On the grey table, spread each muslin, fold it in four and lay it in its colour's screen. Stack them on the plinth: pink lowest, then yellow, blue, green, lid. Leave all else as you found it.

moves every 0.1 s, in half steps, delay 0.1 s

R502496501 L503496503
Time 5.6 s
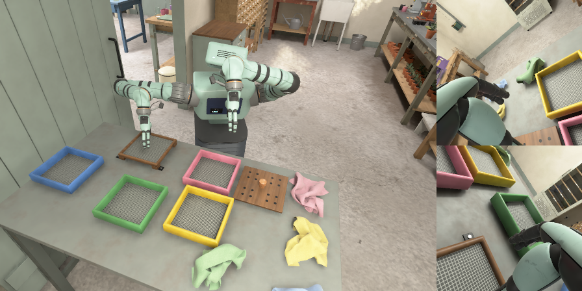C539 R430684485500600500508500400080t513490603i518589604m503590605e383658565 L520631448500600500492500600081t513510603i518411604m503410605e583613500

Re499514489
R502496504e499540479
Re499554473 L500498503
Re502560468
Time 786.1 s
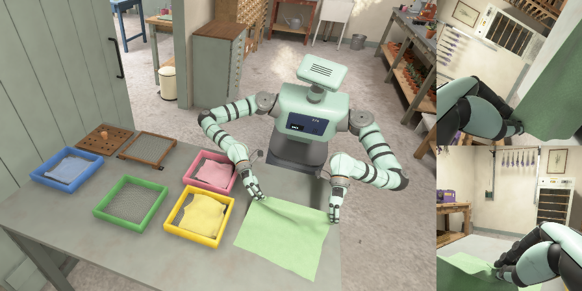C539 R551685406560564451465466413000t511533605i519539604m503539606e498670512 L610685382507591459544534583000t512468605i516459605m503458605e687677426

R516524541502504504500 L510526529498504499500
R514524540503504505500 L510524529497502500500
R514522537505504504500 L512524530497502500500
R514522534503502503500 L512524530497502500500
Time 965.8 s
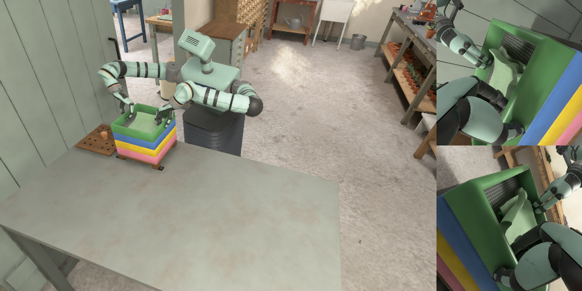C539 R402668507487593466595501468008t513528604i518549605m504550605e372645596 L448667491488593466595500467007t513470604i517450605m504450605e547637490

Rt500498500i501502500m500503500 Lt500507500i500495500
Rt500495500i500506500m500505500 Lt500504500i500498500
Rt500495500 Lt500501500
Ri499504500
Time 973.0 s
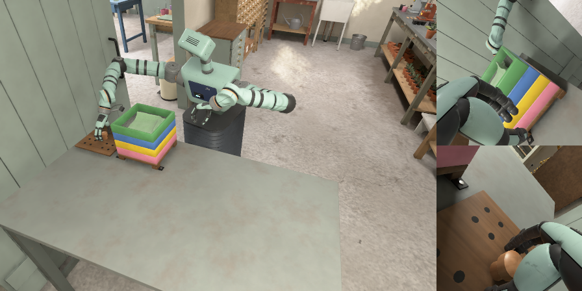C539 R365705517500600500467500406052t513507604i518572605m504571605e368647613 L489659488479597493592518465019t513476604i517445605m504446605e586639503

Rt500507500i500495500m500495500
hold
Rm500495500
Rt500505500i500495500m500495500
Ri500495500m500495500
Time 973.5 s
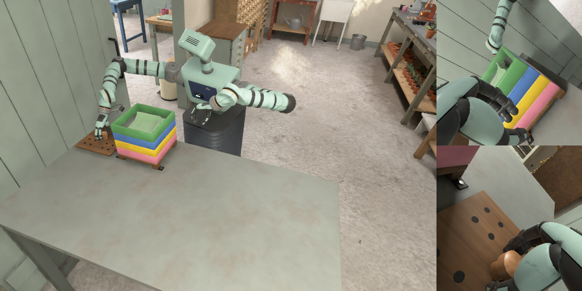C539 R365705517500600500467500406040t513514604i518566605m504566605e368647613 L489659488479597493592518465019t513476604i517445605m504446605e586639503

Rt500503500i500495500m500495500
Rt500503500i500495500m500495500
Rt500503500i500494500m500495500
Rt500504500i500494500m500495500
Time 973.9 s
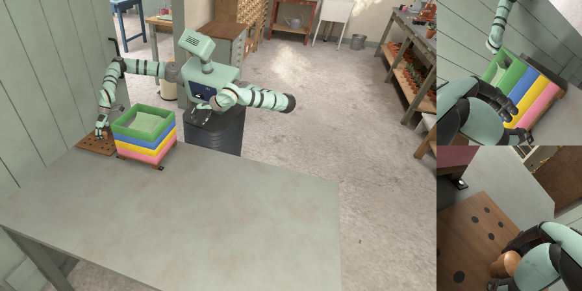C539 R365705517500600500467500406030t513517604i518560606m504560605e368647613 L489659488479597493592518465019t513476604i517445605m504446605e586639503

Ri500494500m500495500
Rt499504500i500494500m500495500
Rt499504500i500494500m500495500
Rt500504500i500499500m500495500
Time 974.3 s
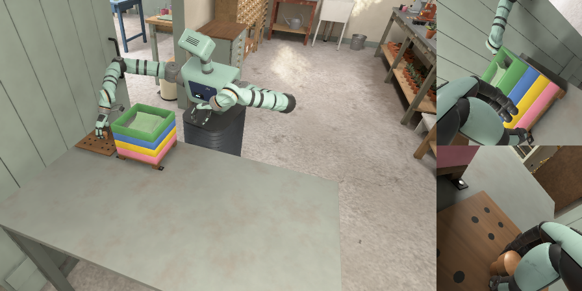C539 R365705517500600500467500406021t513521604i518555606m504555605e368647613 L489659488479597493592518465019t513476604i517445605m504446605e586639503

Rt500501500i500497499m500499500
Rt501506499i500494498m500499499
Rt501511497i499491497m500497498
Rt501509498i499493498
R502496501t501510498i499492498m500496499
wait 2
Rt501511498
Rt501511497
Ri500492498
hold
Rt500511497
Rt500512497i499491497
Rm500496498
Rt501512497
hold
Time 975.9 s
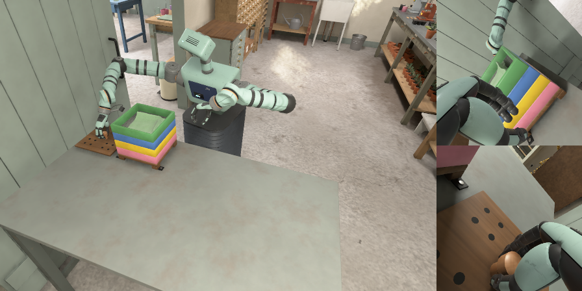C539 R365705517500600500467500406017t513522604i518552605m503552605e368647613 L489659488479597493592518465019t513476604i517445605m504446605e586639503

R502494501t501513496
R502490501
R503486503
R503482503
R502480501
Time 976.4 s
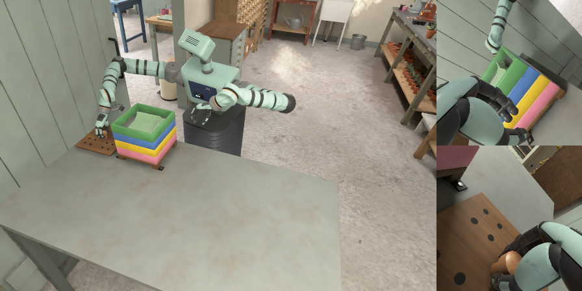C539 R365704517500600500467500406016t513523604i518552605m503552605e368647613 L489659488479597493592518465019t513476604i517445605m504446605e586639503

R500478503
R500478503 L502498501
R502478501
R502478501
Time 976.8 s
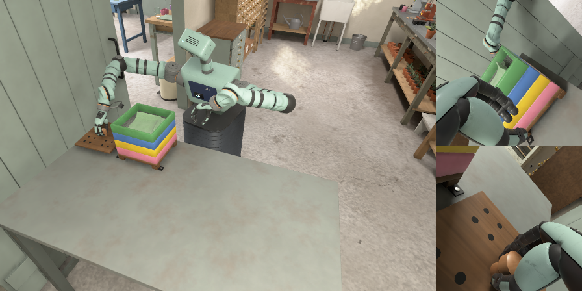C539 R365700517500600500467500406016t513523604i518552605m503553605e368646613 L489659488479597493592518465019t513476604i517445605m504446605e586639503

R503478503
R503480503
R500484503
hold
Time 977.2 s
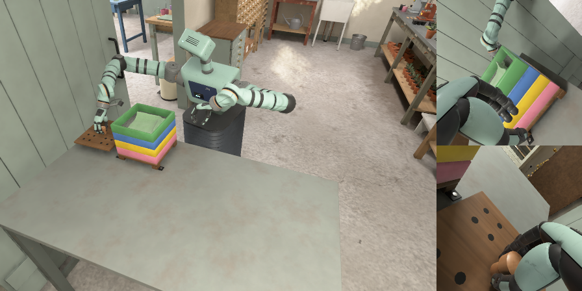C539 R365697517500600500467500406016t513523604i518552605m503553605e368645614 L489659488479597493592518465019t513476604i517445605m504446605e586639503

hold
R502494501
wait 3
R503484503
R503472503499500502500
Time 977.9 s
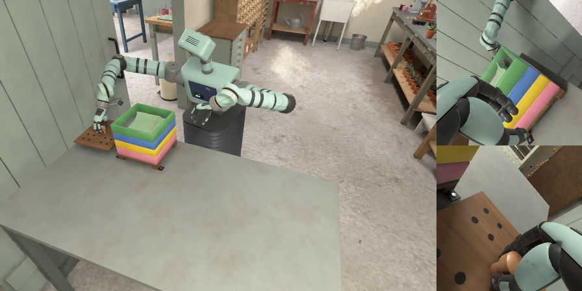C539 R365696517500600500467500406016t513523604i518552605m503553605e368644614 L489659488479597493592518465019t513476604i517445605m504446605e586639503

R502460501
R503454503499500502500
R503452503
R503450503499500502500
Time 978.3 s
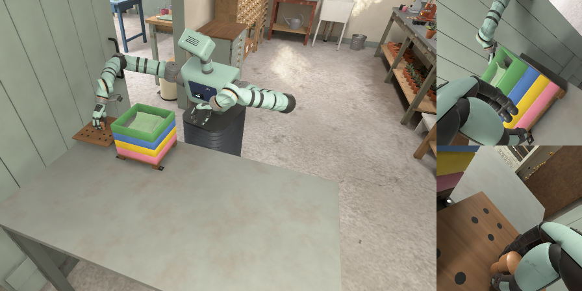C539 R365690517499600499467499406016t513523604i518552605m503553605e369642615 L489659488479597493592518465019t513476604i517445605m504446605e586639503

R502448501e506482492
R502448501499500502500e505480494 Le496496499
R503450503
R503450503499500502500
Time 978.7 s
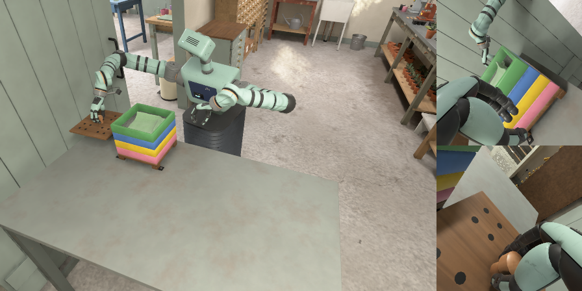C539 R365679517498600498467498406016t513523604i518552605m503553605e370638615 L489659488479597493592518465019t513476604i517445605m504446605e586639503

R503450503
R506450502499502502500
R506450502
R507450501500500503500
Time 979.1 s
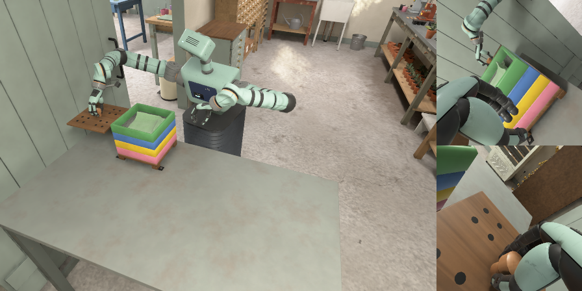C539 R365668517497600497467497406016t513523604i518552605m503553605e371635614 L489659488479597493592518465019t513476604i517445605m504446605e586638503

R507450501499500504500
R509450502
R507450503
R507450503499500502500
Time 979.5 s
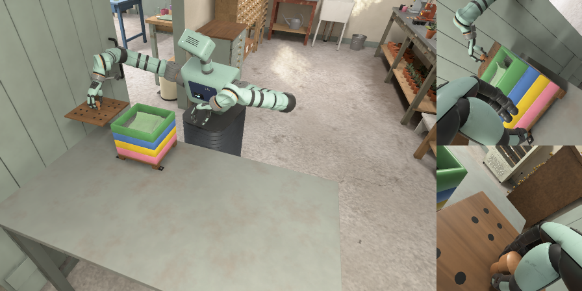C539 R366660517495600497466496406016t513523604i518552605m503553605e372632613 L489659488479597493592518465019t513476604i517445605m504446605e586638503

R507450501
R507454501
R506462502499500502500
R506472502
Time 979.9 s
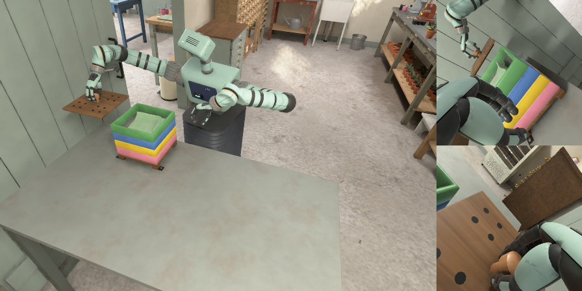C539 R367650517495600497466495406016t513523604i518552605m503553605e373629612 L489659488479597493592518465019t513476604i517445605m504446605e586638503

R503482503
hold
Rt500512497i499490496m501495498
hold
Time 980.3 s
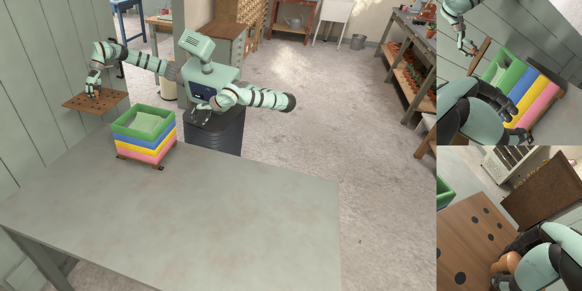C539 R368647517494600496467494406016t513523604i518552605m503553605e373628611 L489659488479597493592518465019t513476604i517445605m504446605e586638503

hold
R513494500
R527496496
R538496492
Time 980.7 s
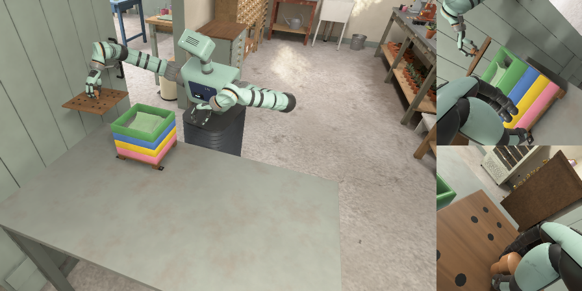C539 R370647517494600496467494406016t512523604i517551605m504552605e374628610 L489659488479597493592518465019t513476604i517445605m504446605e586638503

R546496488499500502500
R550494486
R551494488i500491497e510486478
R549496488
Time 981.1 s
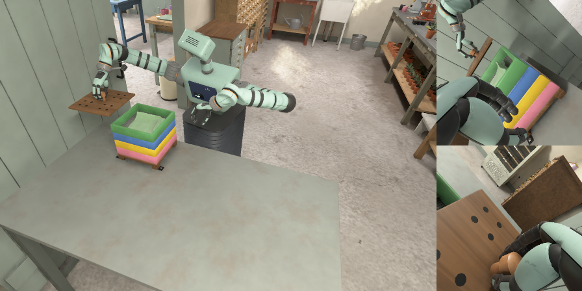C539 R378647514493600496467494406016t512523604i517551605m504552605e375627608 L489659488479597493592518465019t513476604i517445605m504446605e586638503

R549496488
R549496488
R549496488
R549496488499502502500
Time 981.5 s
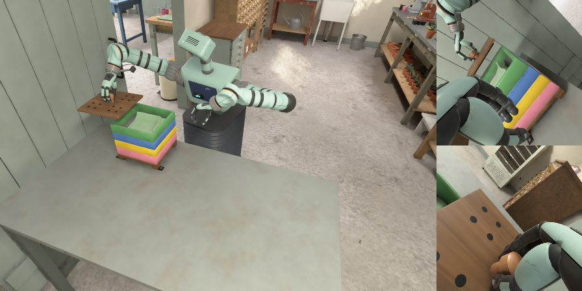C539 R390647510493600496466494406016t512523604i518551605m504552605e377624602 L489659488479597493592518465019t513476604i517445605m504446605e586638503

R549496488
R549496488
R549496488
R547500489
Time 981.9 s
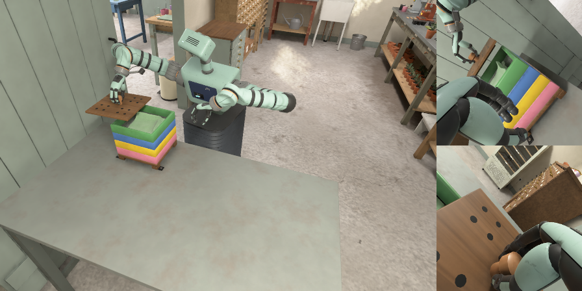C539 R399647507492600495466493406016t512523604i518551605m504552605e380622598 L489659488479597493592518465019t513476604i517445605m504446605e586638503

R547502489t502512497i499492498
R549502488
R547502487
R546504488
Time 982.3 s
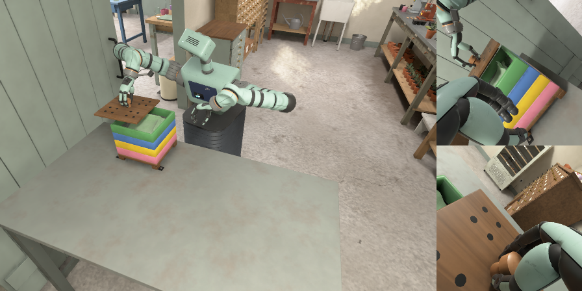C539 R411649503492600495466493406016t512523604i518552605m504552605e384620590 L489659488479597493592518465019t513476604i517445605m504446605e586638503

R547504489
R547502489
R546502488
R536502491
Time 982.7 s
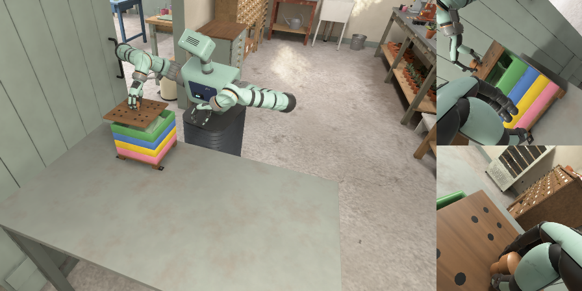C539 R421650500492600496466493406016t513523604i518552605m504552605e389618584 L489659488479597493592518465019t513476604i517445605m504446605e586638503

R524498496
R510496500
R503494503
hold
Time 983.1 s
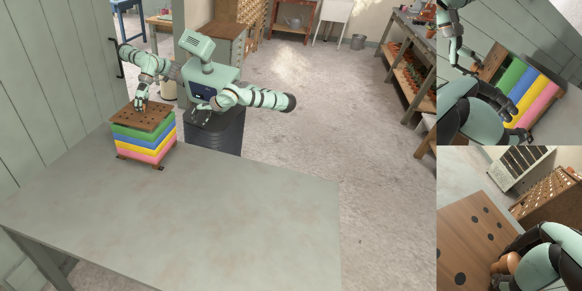C539 R425651498492600496466493406016t513523604i518552605m504552605e391617582 L490659488479597493592518465019t513476604i517445605m504446605e586638503

hold
hold
hold
R499496504
R496496505
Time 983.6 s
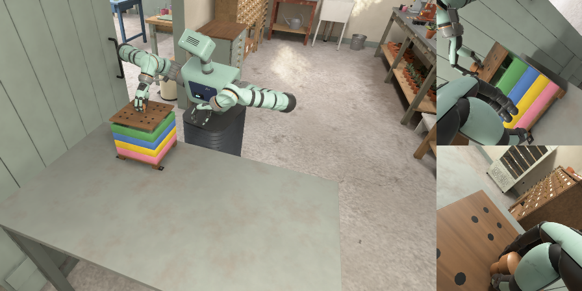C539 R425651498493600495466493406016t513523604i518552605m504552605e391617582 L490659488479597493592518465019t513476604i517445605m504446605e586638503

hold
hold
hold
R500496503
R500500503
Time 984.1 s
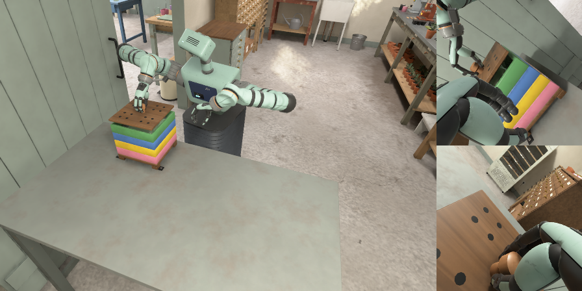C539 R425651498493600495466493406016t513523604i518552605m504552605e391618582 L489659488479597493592518465019t513476604i517445605m504446605e586638503

R499502504499500502500
R501502506
R502502504502500501500
R500502503502502501500
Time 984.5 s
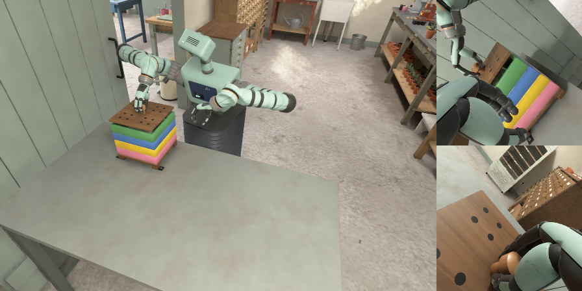C539 R425653498492600495466493406016t513523604i518552605m504552605e390618582 L489659488479597493592518465019t513476604i517445605m504446605e586638503

R500502503
R502502504499500502500
R499502504
R499502504
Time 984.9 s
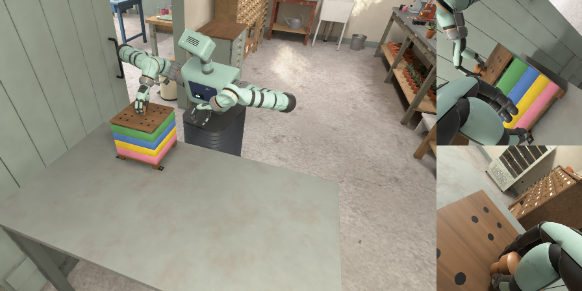C539 R425654498491599495465492407016t513523604i518552605m504552605e391618581 L490659488479597493592518465019t513476604i517445605m504446605e586638503

R499502504
R500504503
R500504503
R500502503
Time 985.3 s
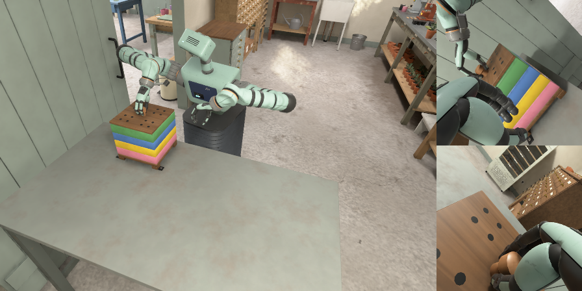C539 R425656498491599495465492407016t513523604i518552605m504552605e390619581 L490659488479597493592518465019t513476604i517445605m504446605e586638503

R499502504
R499502504
R500504503
R500496503
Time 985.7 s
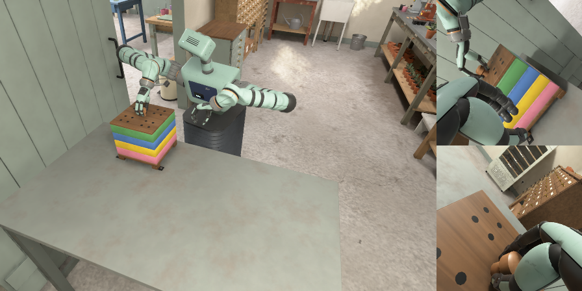C539 R425656498491599495465492407016t513523604i518551605m504552605e390619581 L490659488479597493592518465019t513476604i517445605m504446605e586638503

hold
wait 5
R499498504
R499500504
R499502504
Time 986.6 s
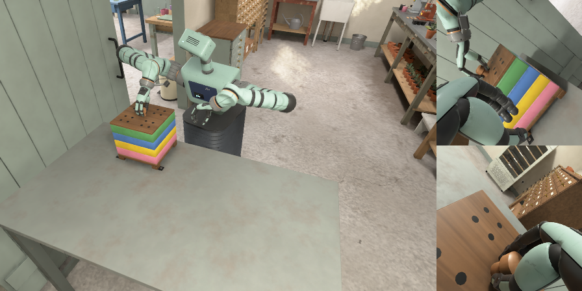C539 R425656499490599495465492407016t513523604i518551605m504552605e390619581 L490659488479597493592518465019t513476604i517445605m504446605e586638503

R499504504
R500506503
R499508502
R497510503
R497512503
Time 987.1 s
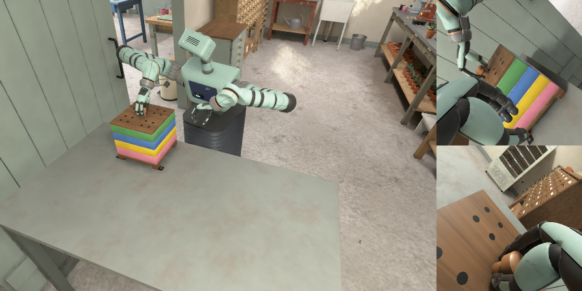C539 R425657499490599495465492407015t513524604i518551605m504553605e390620581 L490659488479597493592518465019t513476604i517445605m504446605e586638503

R499514502
R499516502
R497518503
R499520502
R497522500
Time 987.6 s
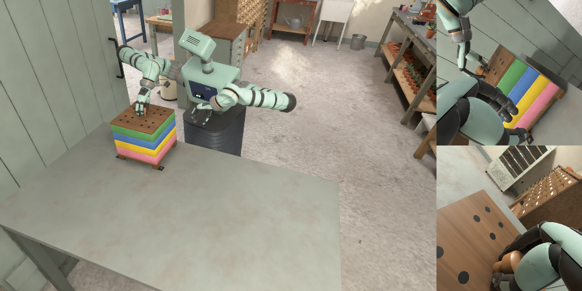C539 R426657499491599495465492407015t512525603i518552606m504554605e390620581 L490659488479597493592518465019t513476604i517445605m504446605e586638503

R497498500 L497498500
hold
Ri500491497m500495499
hold
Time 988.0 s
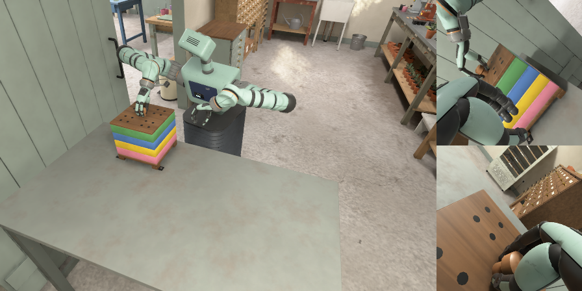C539 R425657498491599496465493406016t513523604i518551605m504553605e390620581 L489659488479597493592518465019t513476604i517445605m504446605e586638503

hold
hold
R500496503
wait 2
Rt501513496
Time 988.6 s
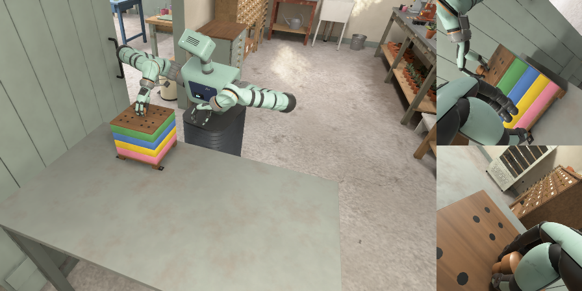C539 R425657498491599495465492407015t512524604i519551605m503553606e390619581 L489659488479597493592518465019t513476604i517445605m504446605e586638503

hold
R500496503
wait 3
R499498504t501507499i499496499m500497499
R497500503t500501500i500499500m500499500
R497500503t500499500i500501500m500501500
Rt500499500i500501500m500502500
Rt500498500i500502500m500502500
Rt500497500i500502500m500503500
Rt500491500i500511499m500508499
Rt500483500i500515499m500513499
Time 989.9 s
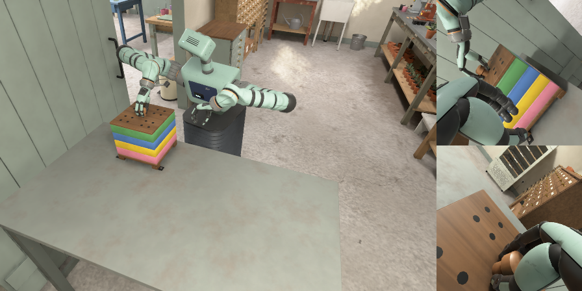C539 R425657498491599495465492407021t513522604i519554606m503557606e390619581 L490659488479597493592518465019t513476604i517445605m504446605e586638503

Rt500476500i499518500m500515500
Rt500475499m500512500
Rt501479498
Rt501486498
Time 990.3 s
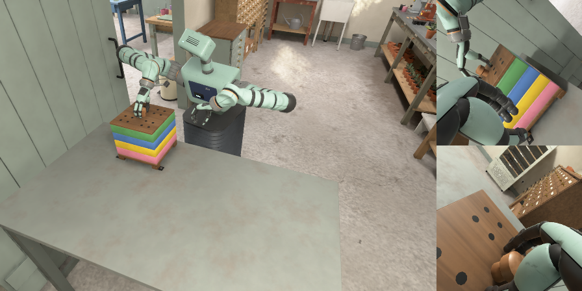C539 R425657498491599495465492407059t512501604i518572606m503572605e390619581 L490659488479597493592518465019t513476604i517445605m504446605e586638503

Rt502493499
Rt502498500
R499496504t501502501
R500494503t500505501
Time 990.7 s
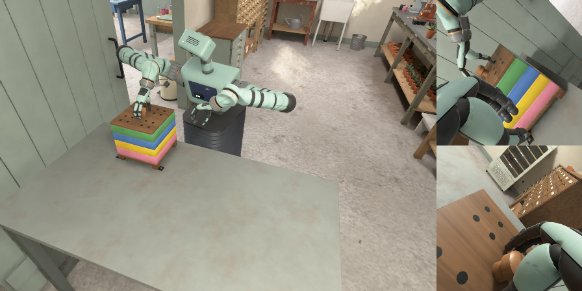C539 R425657498491599496465493406069t514492603i518573606m503574605e390619581 L489659488479597493592518465019t513476604i517445605m504446605e586638503

Rt500506501
Rt499509501
Rt499509501
hold
